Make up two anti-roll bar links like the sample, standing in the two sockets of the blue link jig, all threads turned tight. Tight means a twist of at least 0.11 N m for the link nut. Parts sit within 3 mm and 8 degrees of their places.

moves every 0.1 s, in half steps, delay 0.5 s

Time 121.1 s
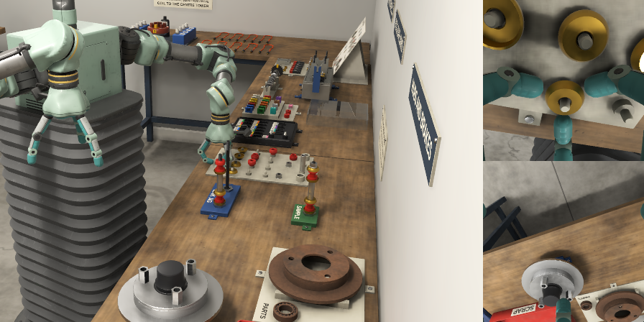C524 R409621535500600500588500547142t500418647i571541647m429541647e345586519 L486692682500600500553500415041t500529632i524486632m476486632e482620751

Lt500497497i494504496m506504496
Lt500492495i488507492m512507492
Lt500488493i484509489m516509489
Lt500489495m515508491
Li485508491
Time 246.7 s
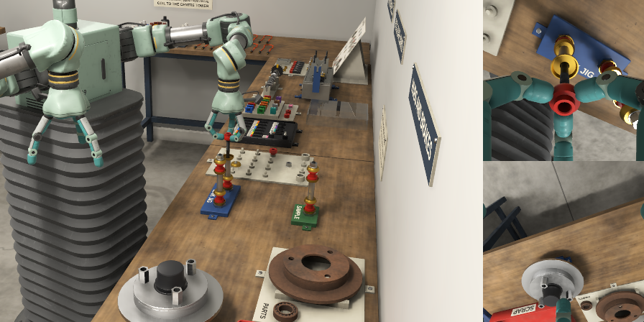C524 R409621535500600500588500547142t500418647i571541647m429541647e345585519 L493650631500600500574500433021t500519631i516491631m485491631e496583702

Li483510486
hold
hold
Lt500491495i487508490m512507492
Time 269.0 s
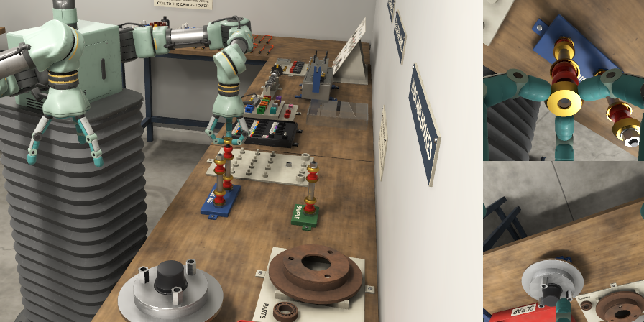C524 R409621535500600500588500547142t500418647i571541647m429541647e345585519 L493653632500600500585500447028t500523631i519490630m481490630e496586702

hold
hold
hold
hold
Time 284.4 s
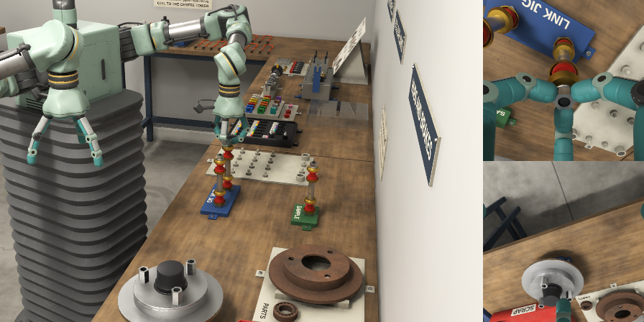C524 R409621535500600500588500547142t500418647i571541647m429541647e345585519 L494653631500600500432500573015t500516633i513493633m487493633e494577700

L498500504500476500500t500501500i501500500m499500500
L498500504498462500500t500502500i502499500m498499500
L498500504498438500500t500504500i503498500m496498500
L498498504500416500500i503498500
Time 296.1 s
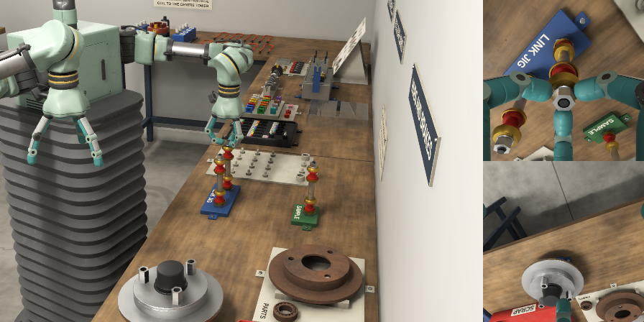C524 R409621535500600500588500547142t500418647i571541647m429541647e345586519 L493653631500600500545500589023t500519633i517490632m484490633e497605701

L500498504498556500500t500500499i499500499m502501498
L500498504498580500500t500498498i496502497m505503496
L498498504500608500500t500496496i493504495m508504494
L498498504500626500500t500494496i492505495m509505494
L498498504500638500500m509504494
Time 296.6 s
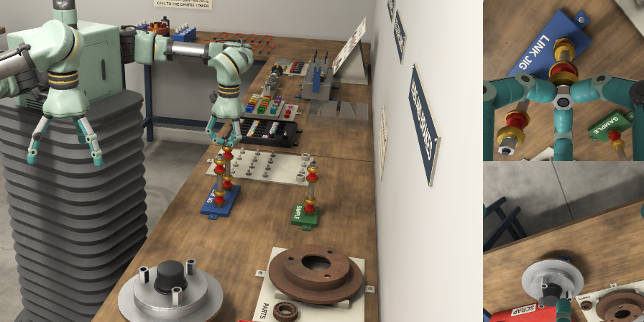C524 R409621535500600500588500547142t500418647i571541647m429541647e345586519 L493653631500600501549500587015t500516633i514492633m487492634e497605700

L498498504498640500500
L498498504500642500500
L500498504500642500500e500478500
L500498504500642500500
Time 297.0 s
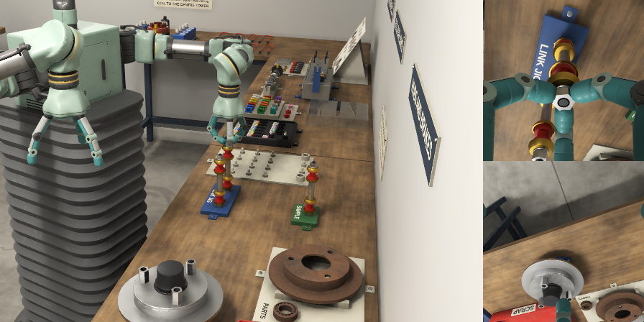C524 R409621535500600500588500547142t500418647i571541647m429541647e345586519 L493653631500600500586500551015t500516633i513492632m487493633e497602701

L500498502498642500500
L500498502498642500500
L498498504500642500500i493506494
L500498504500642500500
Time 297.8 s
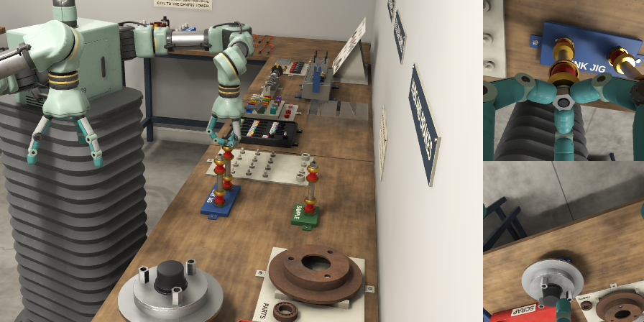C524 R409621535500600500588500547142t500418647i571541647m429541647e345585519 L493653631500600500539500408015t500516633i513492633m487493633e497591702

L500498502500644500500
L500498502500644500500
L498498502500642500500
L498498502500642500500
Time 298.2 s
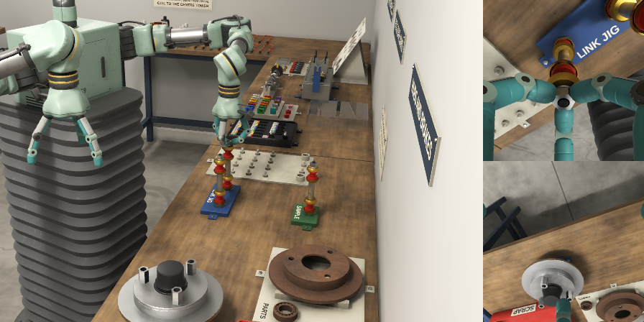C524 R409621535500600500588500547142t500418647i571541647m429541647e345585519 L493653631500600501456501410015t500516633i513492632m487493633e497586701

L498498502500642500500e496492498
L498498502500642500500
L498498502500634500500
L500496504500596500500
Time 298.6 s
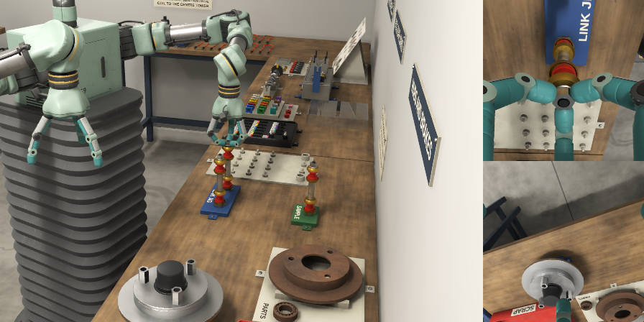C524 R409621535500600500588500547142t500418647i571541647m429541647e345585519 L494653631500600501403500475015t500516633i513492632m487493633e496581701

hold
Lt500495497i494506495m508502495
Lt500496497i496506496m507502496
L498496502500500500500
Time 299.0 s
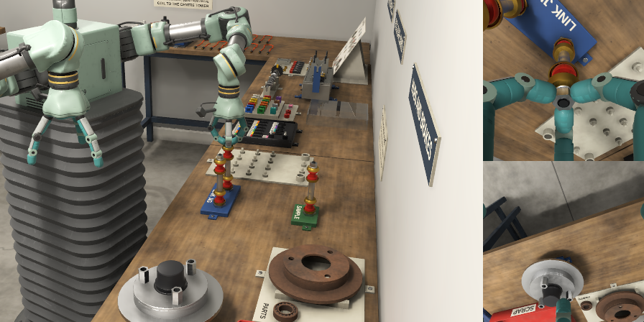C524 R409621535500600500588500547142t500418647i571541647m429541647e345585519 L493653631500600500417500556015t500516632i513492632m487493633e495579700

Li495505496
hold
hold
hold
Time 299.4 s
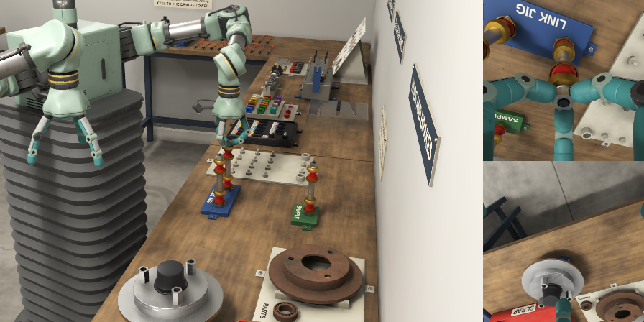C524 R409621535500600500588500547142t500418647i571541647m429541647e345585519 L494653631500600500439500579015t500516633i514492632m487493633e495577700

L498498504500494500500t500498498i497502498m503501498
L498498504500488500500t500501500i499500500m501500500
L498498504500476500500t500502500i501499500m499499500
L500498504500464500500t500503500i503498500m497498500
L500498504500440500500t500503500
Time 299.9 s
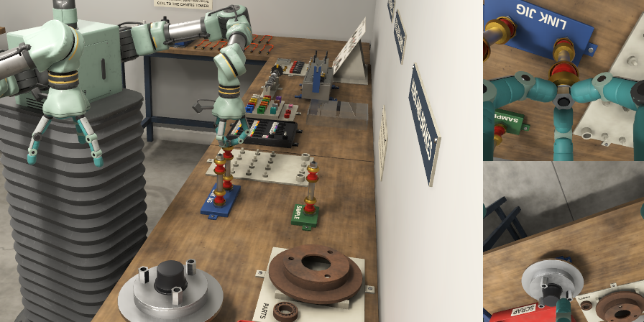C524 R409621535500600500588500547142t500418647i571541647m429541647e345585519 L493653631500600500439500579015t500516633i514493632m488493633e495577700

L500498504500416500500m497499500
L500498504500388500500m497499500
L500496504498370500500
L500496504498358500500i500499500
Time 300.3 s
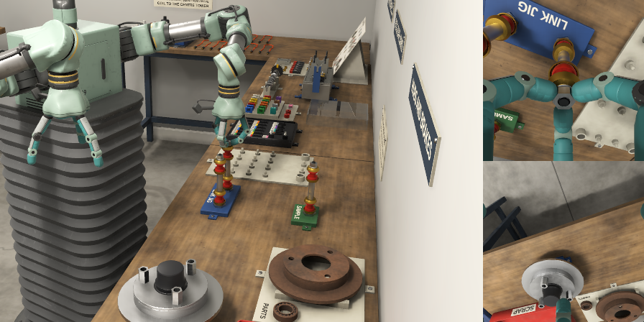C524 R409621535500600500588500547142t500418647i571541647m429541647e345585519 L493653631500600500432500574017t500517633i515493633m487492633e495578700

L498498504500356500500t500499500
L498498504500354500500
L498498502500354500500
L498498504500354500500
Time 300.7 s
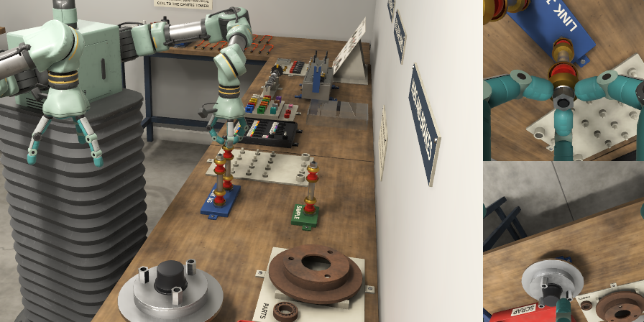C524 R409621535500600500588500547142t500418647i571541647m429541647e345585519 L494653631500600501405500530023t500520633i517491633m484491633e495579700

L498498502500354500500
L498498504500354500500
L498498504500354500500
L498498504500354500500
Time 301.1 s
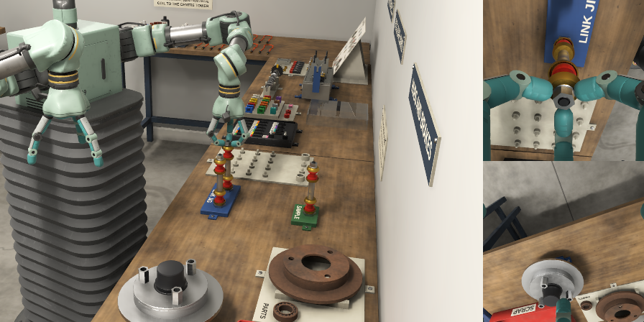C524 R409621535500600500588500547142t500418647i571541647m429541647e345585519 L494653631500600500410500456023t500519633i517490633m483490633e496582701

L498498504500354500500
L498498502500354498500
L498498502500354498500
L498498502500354500500e502538496
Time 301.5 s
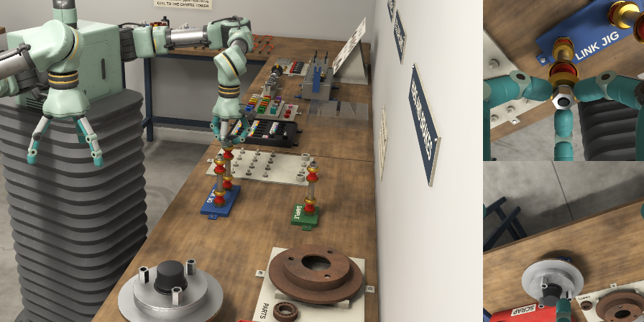C524 R409621535500600500588500547142t500418647i571541647m429541647e345585519 L493653631500600500488500401023t500519633i517490633m483490633e496586701

L498498502498354500500
L500498502500354500500
L500498502500354500500
L500498502500354500500
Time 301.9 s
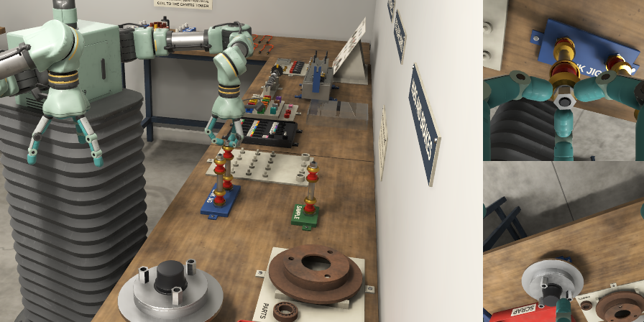C524 R409621535500600500588500547142t500418647i571541647m429541647e345585519 L493653631500600500569500427023t500519633i517490633m483490633e497591702

L498498502500354500500
L498498502500354500500
L498498502500362500500
L500500502500402500500
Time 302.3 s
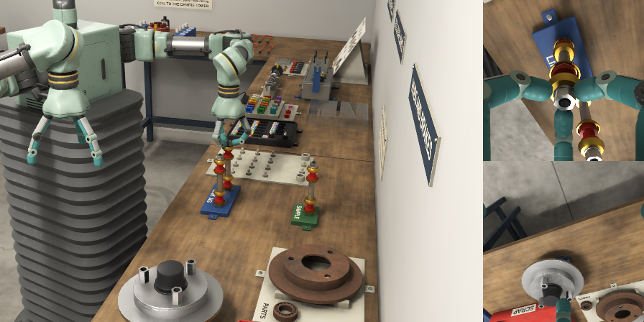C524 R409621535500600500588500547142t500418647i571541647m429541647e345585519 L493653631500600500600500507023t500519633i517490633m483490633e497597702

hold
hold
hold
L498496504
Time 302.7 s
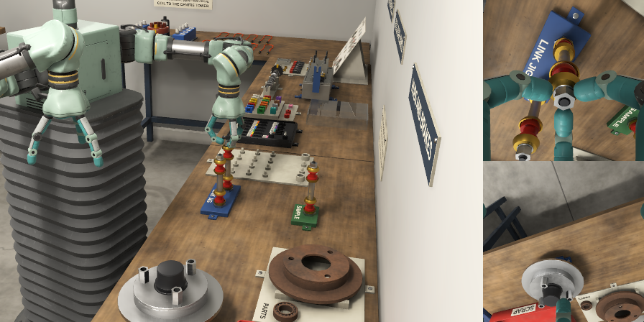C524 R409621535500600500588500547142t500418647i571541647m429541647e345585519 L493653631500600500567500574023t500519633i517490633m483490633e497603701

Lt500496500i496502500m504502500
L498496504500504500500t500495500m505503500
L500498504500508500500i496502500
L500498502498520500500t500496500i496503500m505503499
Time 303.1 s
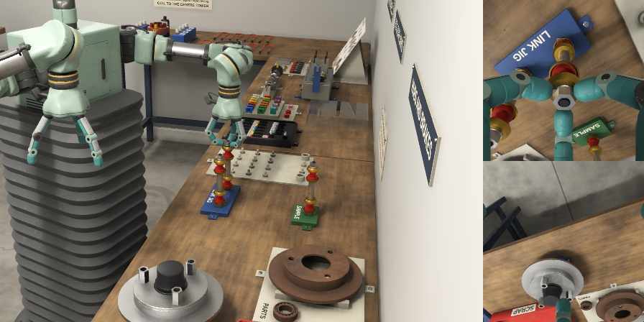C524 R409621535500600500588500547142t500418647i571541647m429541647e345585519 L493653631500600501530499595023t500519633i517490633m483490633e497606700

L500498502498532500500t500500499i499501500m502501499
L498498502500558500500t500498498i496502497m505502497
L498500504500582500500t500496496i494504495m508504494
L498498504500610500500m507503495e502478502
Re504496500 L498498504500630500500t500496497
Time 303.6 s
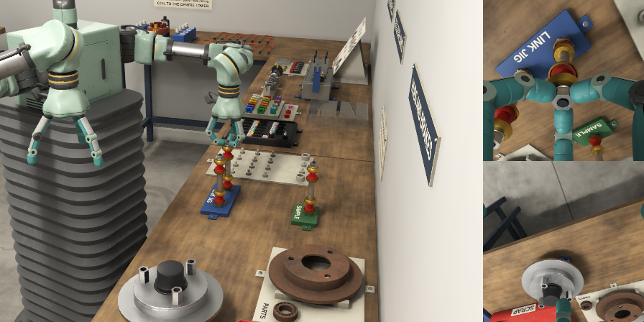C524 R409621535500600500588500547142t500418647i571541647m429541647e345585519 L493653631500600501533499594015t500515633i514492633m486492633e497606700

L498498504500642500500
L498498504500648500500t500495497
L500498504500648500500t500494497i493504495m508504495
L498498504500648500500m509504494e500476502
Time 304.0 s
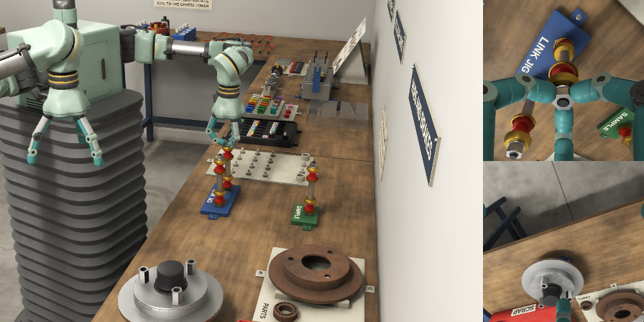C524 R409621535500600500588500547142t500418647i571541647m429541647e345585519 L493653631500600500565500576015t500516633i513492633m487493633e497603701

L500498504500646500500i493505494
L500498504500648500500t500494496
L500498504500648500500
L500498504500648500500
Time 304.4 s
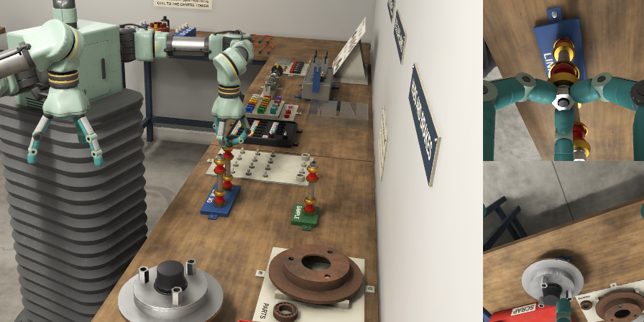C524 R410620535500600500588500547142t500418647i571541647m429541647e345585519 L493653631500600500599500514015t500516632i513492632m487493633e497598701

L500498504500646500500
L500498504500646500500
L500498504500648500500
L500498502500648500500
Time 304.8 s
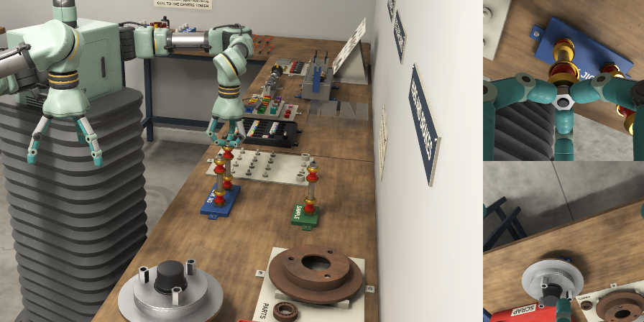C524 R409621535500600500588500547142t500418647i571541647m429541647e344584519 L493653631500600501565500424015t500515632i513492632m487493633e497593702

L500498502500648500500
L500498502500648500500
L500498502500648500500
L498498502500648500500
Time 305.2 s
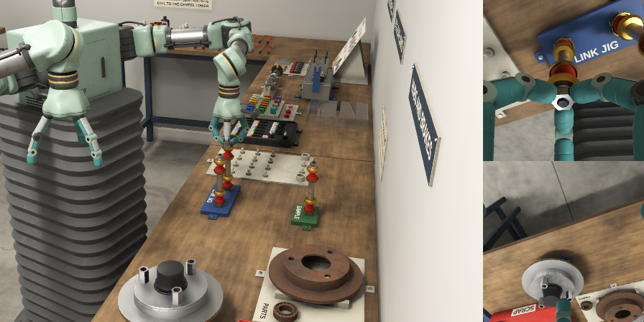C524 R409621535500600500588500547142t500418647i571541647m429541647e344584519 L493654631500600500482501402015t500515632i513492632m487493633e497587701

L498498502500648500500
L498498502500648500500
L500498502500646500500e496492494
L500498502500638500500
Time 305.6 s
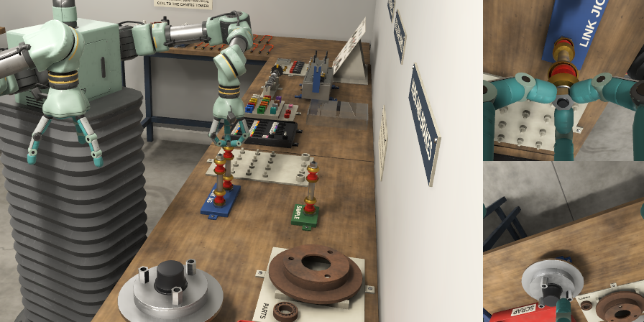C524 R409621535500600500588500547142t500418647i571541647m429541647e344584519 L494654631500600501412500452015t500515632i513492632m487493633e496582701

L500498502500598500500
hold
Lt500495497i494505496m508504495
L498498502500502500500t500496498i495505497m506503496
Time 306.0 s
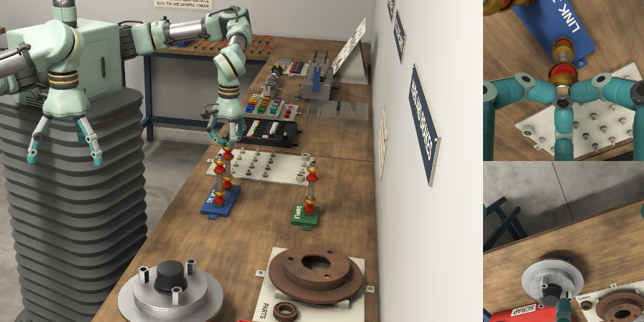C524 R409621535500600500588500547142t500418647i571541647m429541647e345584519 L493654631500600500404500527015t500515632i513492632m487493633e495578700

hold
hold
hold
L500498504500494500500t500498499i497502498m503502498
